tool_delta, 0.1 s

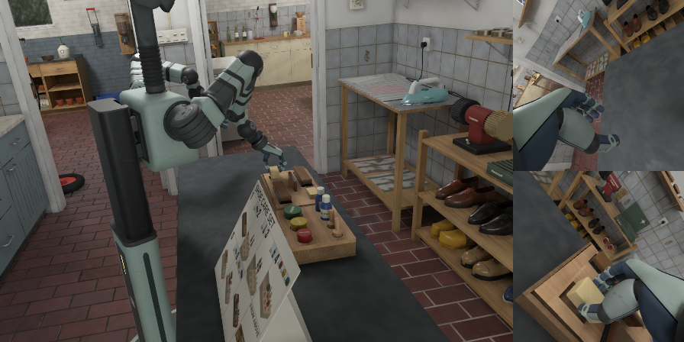R 21 621 1479, -1 100 0, 98 1 18, 29, tips 14 15 105, 17 57 105, 4 56 104, -10 55 102. L -201 525 1768, 0 100 0, -67 0 -74, 41, tips 13 -13 105, 17 -66 105, 3 -66 106, -10 -66 102. Base. Camera 728, -3 39 92, 100 8 0

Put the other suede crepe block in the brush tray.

R501500502500500499485t500514498i500493498m499497499r500499500 L500500500500500500501t500501500i500500500m500500500r500501500 B500500500
